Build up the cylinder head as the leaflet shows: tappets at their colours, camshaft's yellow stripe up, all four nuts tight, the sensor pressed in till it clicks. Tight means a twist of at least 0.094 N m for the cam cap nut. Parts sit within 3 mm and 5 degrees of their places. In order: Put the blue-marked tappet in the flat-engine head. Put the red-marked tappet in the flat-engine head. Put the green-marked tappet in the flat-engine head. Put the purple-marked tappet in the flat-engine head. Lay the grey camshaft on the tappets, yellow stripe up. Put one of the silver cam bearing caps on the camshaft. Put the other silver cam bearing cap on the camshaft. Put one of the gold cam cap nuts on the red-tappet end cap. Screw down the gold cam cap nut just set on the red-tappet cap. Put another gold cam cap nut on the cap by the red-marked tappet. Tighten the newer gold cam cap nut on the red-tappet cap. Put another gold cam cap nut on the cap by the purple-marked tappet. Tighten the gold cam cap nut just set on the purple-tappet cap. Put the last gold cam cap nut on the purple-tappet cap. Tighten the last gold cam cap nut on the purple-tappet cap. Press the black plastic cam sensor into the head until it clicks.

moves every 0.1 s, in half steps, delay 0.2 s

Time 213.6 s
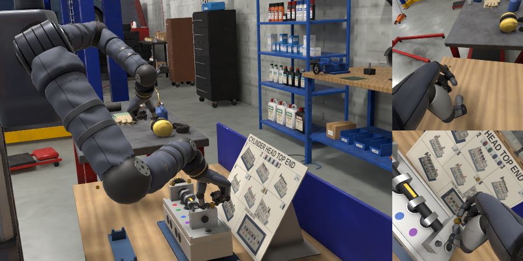C513 R505628558500600498568501574008t518531606i518563608m506543574r490541565l479539559e466566464 L454586667530592525578492437011t517472606i517434608m506456574r490460566l479461559e409506686

R502498499504420502500
R503498500501424502500e554450521
R501498502500422500500
R500498503501416502500
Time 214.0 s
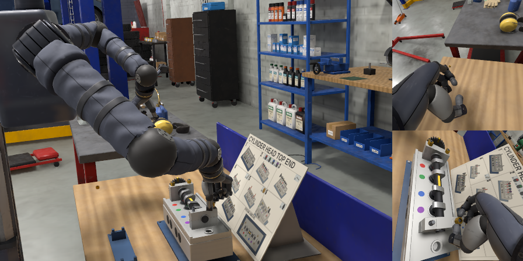C513 R505628558500600499511501599008t518531606i518563608m506543574r490541565l479539559e478554465 L454586667530592525578492437011t517472606i517434608m506456574r490460566l479461559e409506686

R498498504501410502500
R498498504501404502500
R497498502500400503500
R498498501498398501500
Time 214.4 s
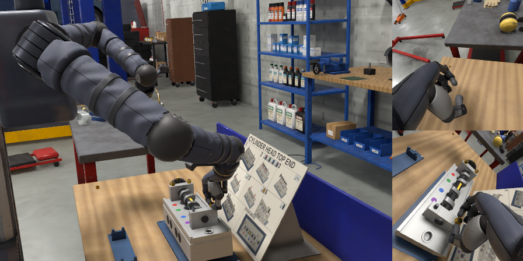C513 R505628559501600500451501587008t518531606i518563608m506543574r490541565l479539559e484553477 L454586667530592525578492437011t517472606i517434608m506456574r490460566l479461559e409506686

R498498501500402500500t499503500i500497500e526486594
R498500501498438501500t500505500i501495500
R500500500497482500500t500504500
R500500497497506500500t500498500i501495500
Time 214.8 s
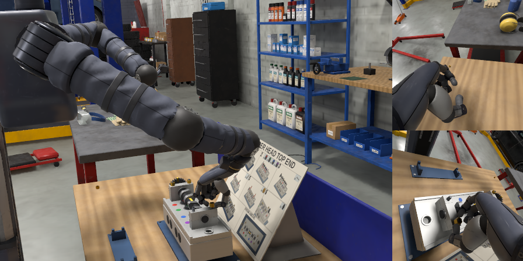C513 R504628559500600501405500532005t518532606i518561608m506543574r490541565l479539559e489551494 L454586667530592525578492437011t517472606i517434608m506456574r490460566l479461559e409506686

R500500497500516500500i500495500
R500500497500546500500t500500499i500499499
R502500499499580498500t501505498i501496497m500500498r500500499l500500499
R503502498499598498500t501509496i502494495m500500497r500500497l500500497e476504407
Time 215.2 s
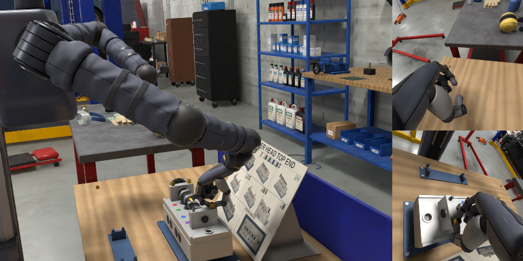C513 R504628559500600500409500540004t518531606i518557608m506543574r490541565l479539559e488552490 L454586667530592525578492437011t517472606i517434608m506456574r490460566l479461559e409506686

R505500496502600499500i501492496m500500497l501500497
R502500496502596499500t500509497i501491496m500500497r500500497
R502500496502590499500m500500497r500500497l501501498
R500500497502584499500t500508497m500500497l500500498e469504448
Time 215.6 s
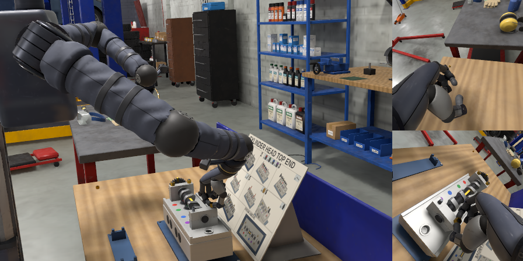C513 R505628559500600499463501593002t518534605i518558608m506543570r490541562l479539556e483553472 L454586667530592525578492437011t517472606i517434608m506456574r490460566l479461559e409506686

R500500497503580500500i502490495m500500497r500500497l500500498e458524459
R500502497501576502500m500500497l500500498
R499502496500576500500m500500497r500501497l500501498
R498502497499580498500
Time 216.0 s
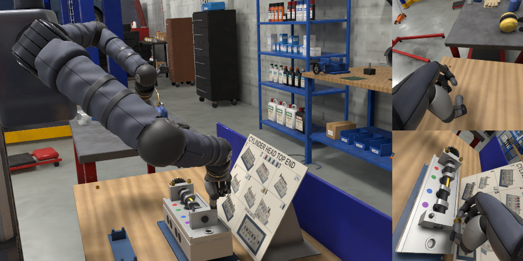C513 R505628558499600500514500599001t518534606i518558608m507543567r490540560l479540554e475556463 L454586667530592525578492437011t517472606i517434608m506456574r490460566l479461559e409506686

R499500498499590498500i502491495m500501498l500501498
R498500497499598498500m500501498r499501498
R498500497500602497500
R499500498502604499500
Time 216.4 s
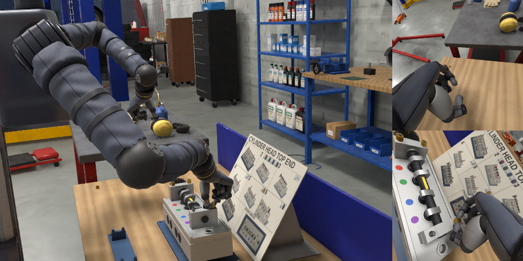C513 R505628558499600500569501573002t518534606i519558608m507544564r490541557l478541552e463569465 L454586667530592525578492437011t517472606i517434608m506456574r490460566l479461559e409506686

R499500498500604500500
R499500498497602500500
R499500498497602500500e466542606
R497500500499592498500t500505497i500494496r500501500l500501500
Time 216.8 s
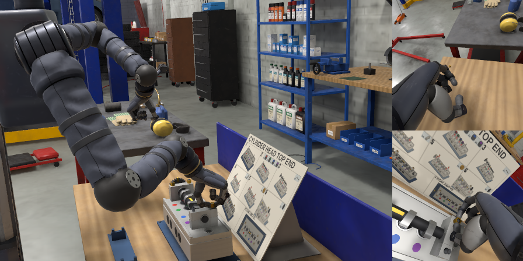C513 R504628557499600501600501507002t518534606i519558608m507544563r490542556l478541551e451583481 L454586667530592525578492437011t517472606i517434608m506456574r490460566l479461559e409506686

R499500498499558498500t500501499i500499499r500501500l500501500
R500500500498526501500t500499500i500501500r500499500l500499500
R500500497498510501500t500497501i500502500r500499500l500499500
Rt500496500i500504500
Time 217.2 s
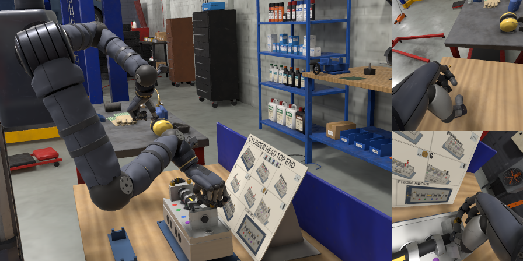C513 R504628557499600500589501454003t518534606i519558608m507544563r490542556l478542551e447587495 L454586667530592525578491437011t517472606i517434608m506456574r490460566l479461559e409506686

R502500499
hold
Rt500501500i500502500m500499504r500500503l501500502
R498500501500498500500i499501500m500499507r500499503l501499503
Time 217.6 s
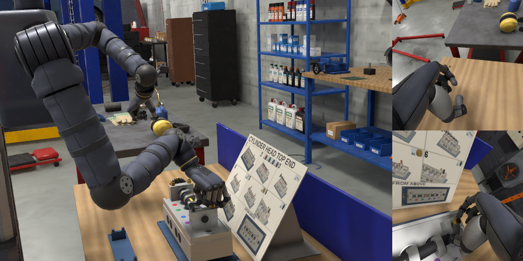C513 R504628557500600500588500453008t518530606i519562608m507544563r490541556l478541551e447587496 L454586667530592525578492437011t517472606i517434608m506456574r490460566l479461559e409506686

R500500500500470500500m500499508r500499507l501498504
R502500499500430500500m500500506l501499505e521482420
R503500498500406500500m500501504
R503500498501398502500m500501503r500500502l500500503
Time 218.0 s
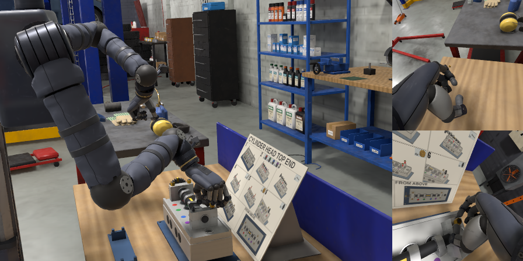C513 R504628558500600499597500475007t518531606i518563608m507543571r490540562l479539556e449585489 L454586667530592525578491437011t517472606i517434608m506456574r490460566l479461559e409506686

R501500502501396502500r500500502e546446403
R501498504503396500500r500500502l500500502
R501498504503398500500
R501498502501398502500
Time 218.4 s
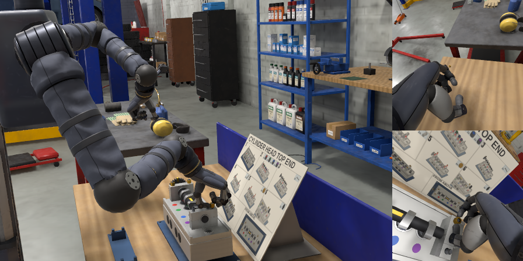C513 R505628558500600499588501548007t518531606i518563608m507544574r490540565l478539559e458574469 L454586667530592525578492437011t517472606i517434608m506456574r490460566l479461559e409506686

R501498502501404502500
R503498500502414503500
R501500502502420503500
R501498502503424500500e556446517
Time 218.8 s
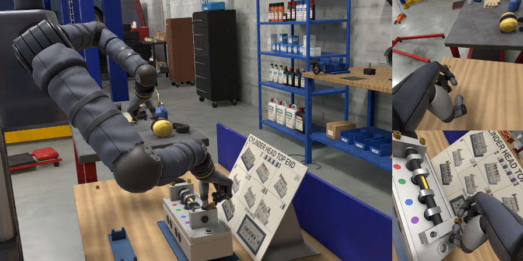C513 R505628558500600498536502593007t518531606i518563608m507544574r490540566l478539560e472560463 L454586667530592525578492437011t517472606i517434608m506456574r490460566l479461559e409506686

R501498502503424500500
R501498502501422502500
R498498504501414502500
R498496504501408502500
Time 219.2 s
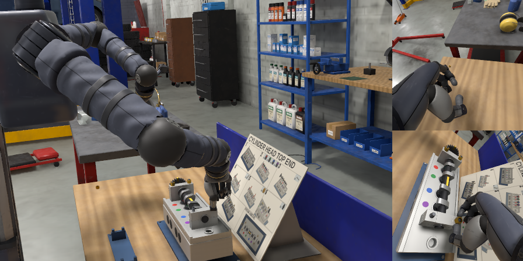C513 R505628558501600499488501599007t518531606i518563608m507544574r490540566l478539560e481552468 L454586667530592525578492437011t517472606i517434608m506456574r490460566l479461559e409506686

R497498502501402502500
R497498502500400500500
R497500502498398501500
R498500501498412501500t500505500i500495500e522484590
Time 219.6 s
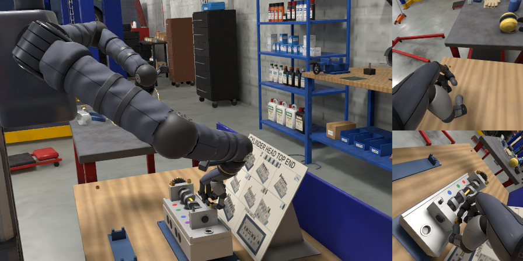C513 R504628559501600501422500562007t518531606i518563608m507544574r490540566l478539560e487553484 L454586667530592525578492437011t517472606i517434608m506456574r490460566l479461559e409506686

R500498500497452500500
R502498499499492498500t500502500i501495500
R499500498499510498500t500498500i501495500
R499500498500524500500t500500499i501498499
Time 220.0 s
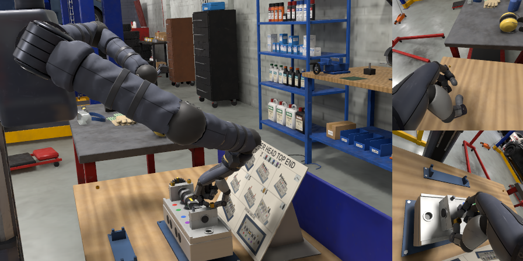C513 R504628559500600500404500527003t518534607i518559608m507544574r490540566l478539560e489551495 L454586667530592525578492437011t517472606i517434608m506456574r490460566l479461559e409506686

R502502499500558500500t501505497i501495497m500500497r500500498l501500498
R503502498500590500500t501510495i501493495r500500497
R503500498500606500500m500500497l501500497e473504401
R502500496500606500500t501510496i501491495m500500497r500500497
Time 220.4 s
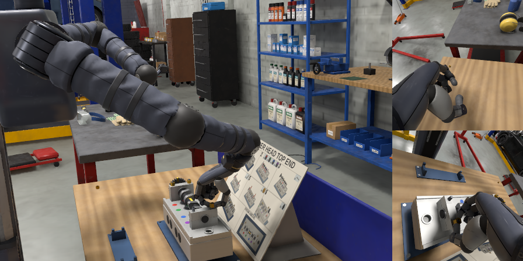C513 R504628559500600499422501563002t518533606i519558608m507544572r490540564l479539558e487553484 L454586667530592525578491437011t517472606i517434608m506456574r490460566l479461559e409506686

R502500496502598499500t501509496m500500497r500500497l501500497
R502500496502592499500m500500497
R500500497500584500500m500500497r500500497l500500498e472504451
R500500497500576500500m500500497l500500498
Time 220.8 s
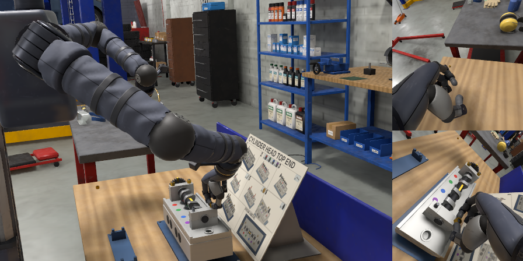C513 R505628559500600499476501597002t518534606i518558608m507544569r490540561l479539555e481552468 L454586667530592525578492437011t517472606i517434608m506456574r490460566l479461559e409506686

R499500496500572500500
R498500497502574499500m500500497r500501498l500501498
R499500498500578497500
R499500498499588498500
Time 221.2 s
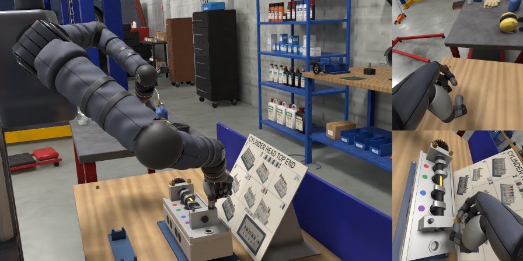C513 R505628558499600500538501593002t518534606i518558608m507544565r490540559l479540553e474557462 L454586667530592525578492437011t517472606i517434608m506456574r490460566l479461559e409506686

R499500498500600500500m500501499r500501499l500501499
R499500498502608499500
R499500498499610498500
R499500498499610498500r499501499l500501499
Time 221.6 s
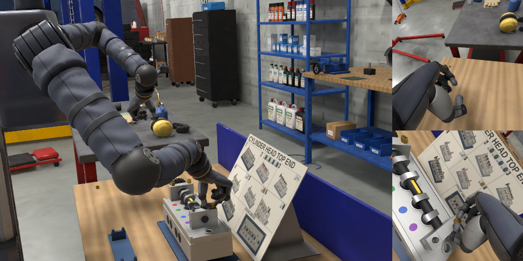C513 R505628558499600501589501546002t518534606i518558608m507545563r490541557l478541552e461573468 L454586667530592525578492437011t517472606i517434608m506456574r490460566l479461559e409506686

R499500498499610498500e459552603
R499498498499608498500
R499498498497606500500t500508497i502492496r500501499
R497498500497578500500t500503498i501497498r500501500
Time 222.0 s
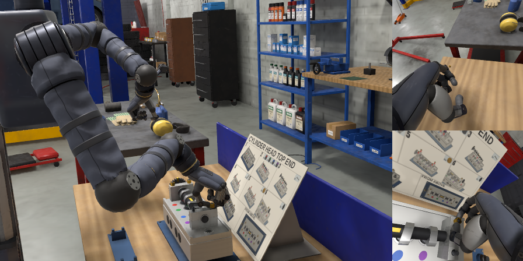C513 R504628557500600501598501479002t518534606i518558608m507545563r490542556l478542551e451584489 L454586667530592525578492437011t517472606i517434608m506456574r490460566l479461559e409506686

R500498500498540501500t500499500i500501500r500500501
R500500500500514500500t500498500i499502500r500499501
Rt500496500i499503500r500499500
Rt500497501i499503500
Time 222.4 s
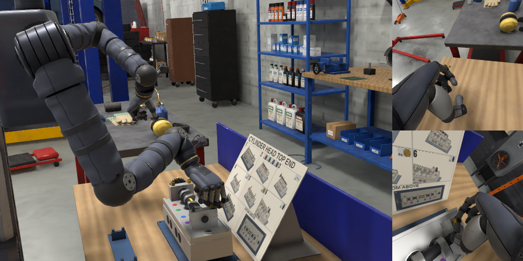C513 R504628557499600501578501437003t518533606i519558608m507545563r490542556l478542551e448586501 L454586667530592525578492437011t517472606i517434608m506456574r490460566l479461559e409506686

Rt501498500
R500500500500498500500t500501500i500503500m500499504r500499503l500500502
R502500499500464500500m500498507r500499504l500499504e513494459
R502500499500422500500m500498508l501498506
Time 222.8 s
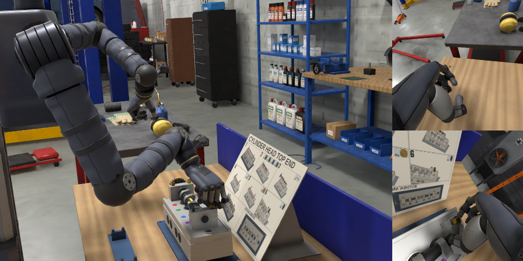C513 R504628557500600501577500437008t518530607i518562608m507545563r490542556l478542551e448586501 L454586667530592525578492437011t517472606i517434608m506456574r490460566l479461559e409506686

R503500498500396500500m500500506r500499506l501499503
R502500499501390502500m499501504l500500502e535458386
R503498500501390502500r500500504l500500502
R501498502501390502500m500500501
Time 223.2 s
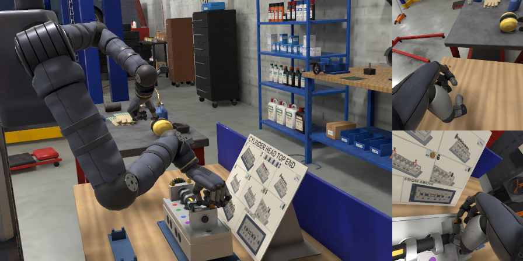C513 R504628557500600500599500489007t518531607i518564608m507543572r490540562l478540556e454581481 L454586667530592525578492437011t517472606i517434608m506456574r490460566l479461559e409506686

R501500504501390502500e557426420
R502500503503390500500m500500501r500500501l500500501
R503498500503398500500
R500498500501410502500i500499500
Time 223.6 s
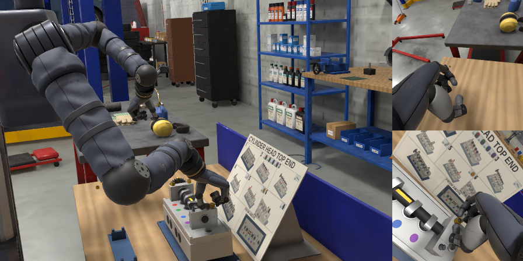C513 R505628558500600499570501571007t518531606i518564608m506544573r490540565l478540558e466566465 L454586667530592525578491437011t517472606i517434608m506456574r490460566l479461559e409506686

R500498500501420502500l501499501
R501498502501424502500
R502498503501426502500e550454524
R501498502501424502500
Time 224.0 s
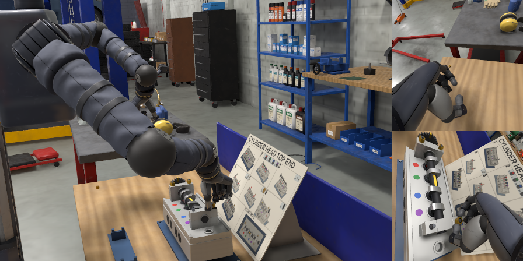C513 R505628558500600498523502597007t518531606i518563608m506544574r490540566l478540559e478553464 L454586667530592525578492437011t517472606i517434608m506456574r490460566l479461559e409506686

R501498502501420502500
R498498504502416503500
R498498504501406502500
R497500502500396500500
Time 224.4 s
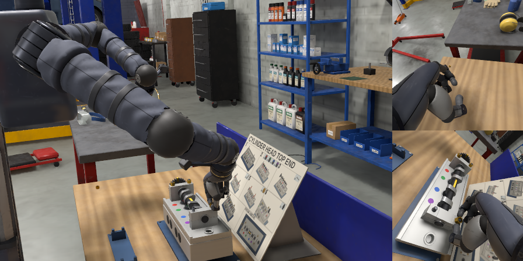C513 R505628558500600499466501594007t518531606i518563608m506544574r490540566l479539559e484551473 L454586667530592525578492437011t517472606i517434608m506456574r490460566l479461559e409506686

R497500502500392500500
R497498502498390501500e526488607
R497498500498390501500
R499498498499390498500
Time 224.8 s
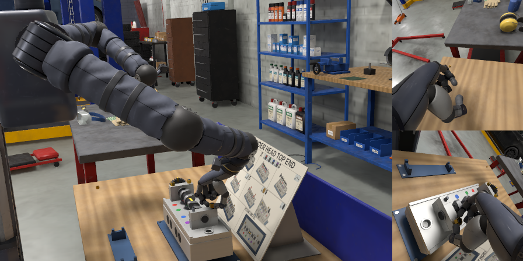C513 R504628559500600500411500545007t518531606i518563608m506544574r490540566l479539559e489551493 L454586667530592525578492437011t517472606i517434608m506456574r490460566l479461559e409506686

R498500497499390498500e509476589
R498500497497398500500t499500500i500495500
R502500499497440500500
R502500499499484498500i501495500
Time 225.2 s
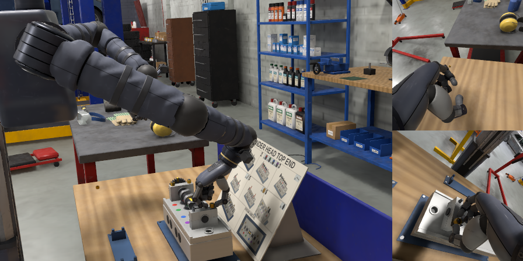C513 R503628559500600501405500467007t518531607i518563608m506544574r490540566l479539559e491546511 L454586667530592525578492437011t517472606i517434608m506456574r490460566l479461559e409506686

R502500496499508498500i501494500
R500502497499518498500
R502502499499552498500t500502499i500498498
R504502502500588500500t501506497i501496496m500500498r500500498l500500498e501510443
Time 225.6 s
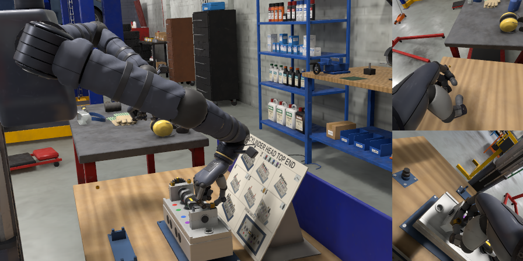C513 R503628559500600500410500456004t517531607i519557609m506544574r490540566l479539559e491547511 L454586667530592525578492437011t517472606i517434608m506456574r490460566l479461559e409506686

R504500502500604500500t501510496i501493494m500500497r500500497
R503500500500608500500i501492495l501500497
R503498500502610499500t501508497i502490495m500500497r500500497e487508396
R502498499502610499500m500500497r500500497l501501498
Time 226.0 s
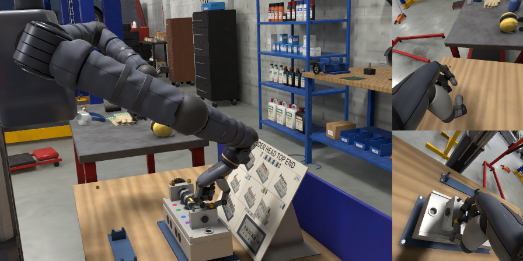C513 R504628559501600499401501516001t517534605i518557608m506544572r490540564l479539557e490549496 L454586667530592525578492437011t517472606i517434608m506456574r490460566l479461559e409506686

R503498498502610499500m500500497l500500498
R503500498502608499500i501491495m500500497r500500497l500500498e474494406
R503500498502596499500
R502500496502584499500m500500497r500501497l500501498
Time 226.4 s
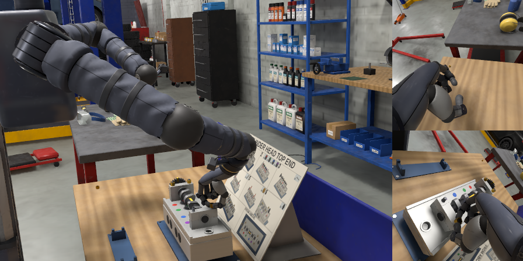C513 R505628559500600498452502588001t517534606i520557608m506544568r490540561l479540554e486549475 L454586667530592525578491437011t517472606i517434608m506456574r490460566l479461559e409506686

R502500496503576500500
R502500496503570500500m500500497r500501498l500501498e477506465
R500500497502566499500
R500500497500568500500m500501498r500501499l500501499
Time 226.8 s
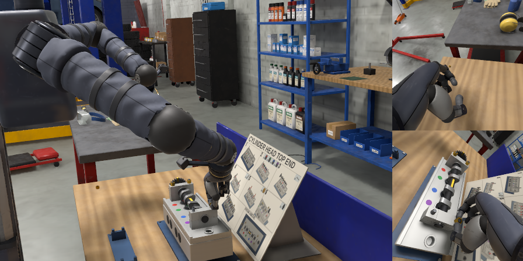C513 R505628558499600499501501600001t517534606i519557608m506544565r490541558l479541553e482548466 L454586667530592525578491437011t517472606i517434608m506456574r490460566l479461559e409506686

R500500497500572500500
R500500497499578498500
R500498497500590497500t501508496r499501499
R500498497500602497500
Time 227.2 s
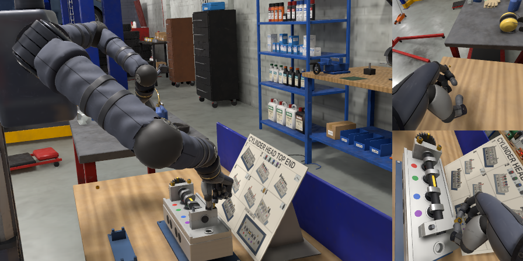C513 R505628558499600499556501583001t517534606i519557608m506545563r490542557l478542551e473558463 L454586667530592525578492437011t517472606i517434608m506456574r490460566l479461559e409506686

R500498497500608497500
R500498497499610498500e452572575
R500498497500610500500
R499498498499610498500e466552603
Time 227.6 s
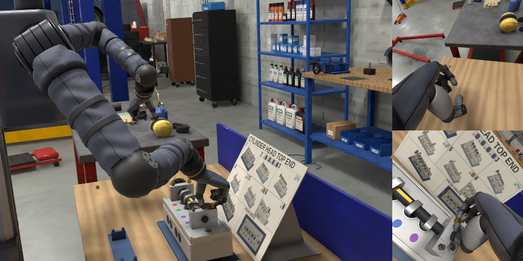C513 R505628558499600500595500530001t518534606i519557608m506545563r490542556l478542551e461575473 L454586667530592525578492437011t517472606i517434608m506456574r490460566l479461559e409506686

R499498498499608498500
R499498498498600501500t501506497i501493496
R499498498498566501500t500502499i500498499
R499498498497528500500t500499500i500501500
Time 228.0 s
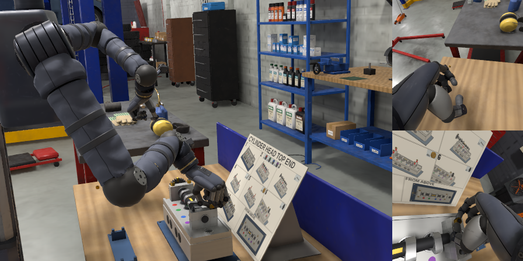C513 R504628557500600501588500453001t518534606i519557608m506545563r490542556l478542551e453584495 L454586667530592525578492437011t517472606i517434608m506456574r490460566l479461559e409506686

R499498498500508500500t500497500i500502499
Rt500496499i500503499
Rt500496501i500504500
Rt500497500
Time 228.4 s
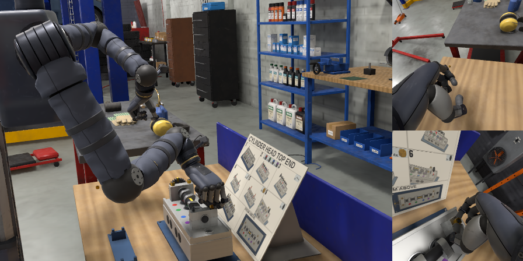C513 R504628557500600500576500434005t518532607i519558608m506545563r490542556l478542551e452584499 L454586667530592525578492437011t517472606i517434608m506456574r490460566l479461559e409506686

Rt500501500i500503500m500499504r500499502l500499502
Ri499502499m500500506r500498506l500499503
Rm500500506l501497504
R501500502m500500506l501499505
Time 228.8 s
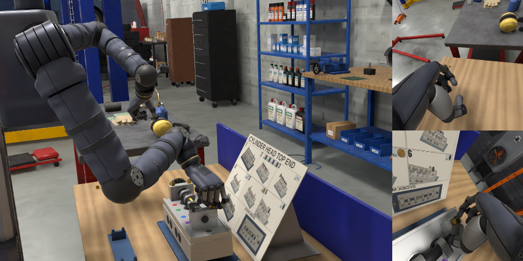C513 R504628557500600500576501435009t518529606i519562608m506544565r490541557l478541552e452584499 L454586667530592525578492437011t517472606i517434608m506456574r490460566l479461559e409506686

Rm500499505r500500502l500500503
Rr500500502l500500503
Rm500500502r500500502
Rr500500502l501499502
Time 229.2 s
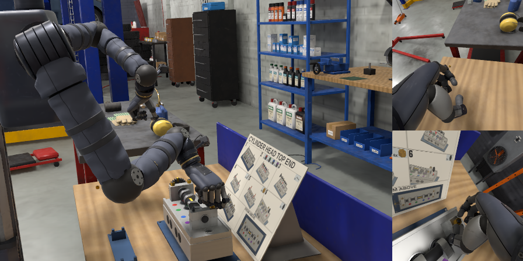C513 R504628557500600501576501435008t518531606i518564607m506544572r490540563l478540557e453584500 L454586667530592525578492437011t517472606i517434608m506456574r490460566l479461559e409506686

R500500500500472500500m500500501r500500502e511492469
R502500499500430500500
R503500498500404500500
R500502497500396500500e531462394
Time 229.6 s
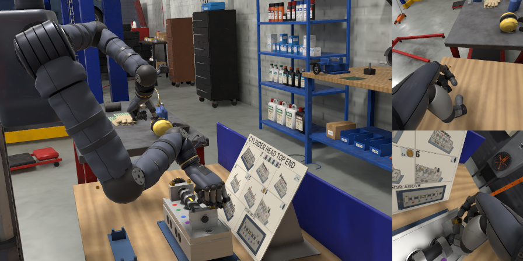C513 R504628558500600500589500454008t518531606i518564608m506543574r490540565l479539559e455583493 L454586667530592525578491437011t517472606i517434608m506456574r490460566l479461559e409506686

R502500499500394500500
R503500500501394502500
R502500503501394502500e545432419
R500500503501394502500
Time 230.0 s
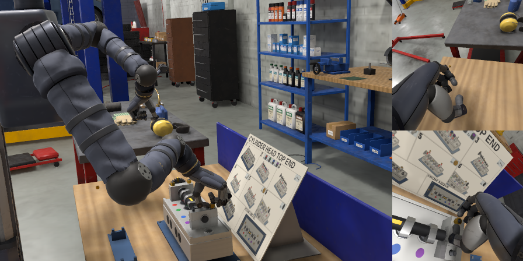C513 R505628558500600499593501538008t518531606i518564608m506543574r490540566l479539559e462573472 L454586667530592525578492437011t517472606i517434608m506456574r490460566l479461559e409506686

R500500500501398502500
R500498500502404503500
R498498501502412503500i500498500
R501498502503424500500
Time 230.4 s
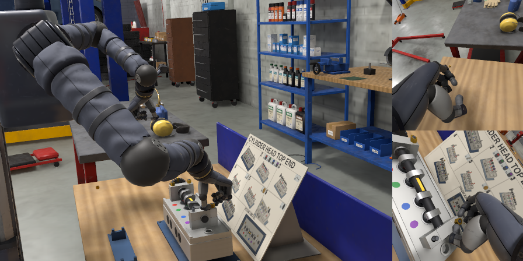C513 R505628558500600498544502590008t518531606i518565608m506543574r490540566l479539559e474558463 L454586667530592525578492437011t517472606i517434608m506456574r490460566l479461559e409506686

R503500500503432500500
R502500499501434502500
R501498502500434500500
R500498503500428500500
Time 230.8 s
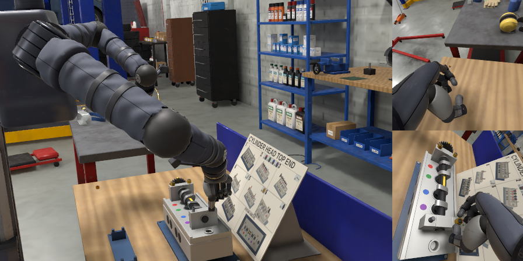C513 R505628558500600499500501600008t518531606i518563608m506543574r490540566l479539559e483547467 L454586667530592525578492437011t517472606i517434608m506456574r490460566l479461559e409506686

R498500501501414502500
R498498504501404502500
R498498504501398502500
R498498501498408501500t500504500i501495500e524496585
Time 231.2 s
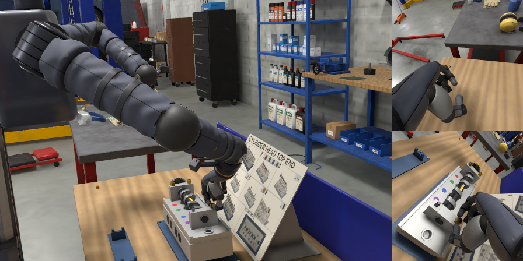C513 R504628559500600500443500582007t518531606i518563608m506543574r490540566l479539559e487549477 L454586667530592525578492437011t517472606i517434608m506456574r490460566l479461559e409506686

R498500501
R500500500499492498500t500504500i501495500
R499500498500510500500t499498500i500495500
R500500497500524500500i500495500
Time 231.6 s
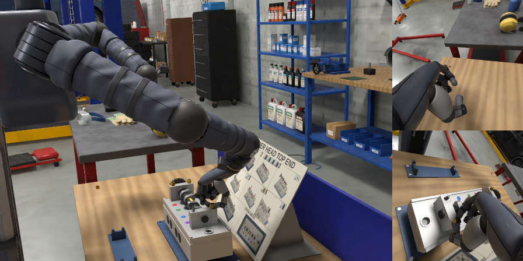C513 R504628559500600500416500554003t518533607i519559608m506543574r490540566l479539559e490549488 L454586667530592525578492437011t517472606i517434608m506456574r490460566l479461559e409506686

R500502497499560498500t500501498i500498498
R503502498499592498500t501506497i501495496m500500498r500500498l500501498e480496419
R505500496500596500500t502510496i502493495m500500497r500500497l501500497
R502500496502588499500i502492495m500500497l501500497
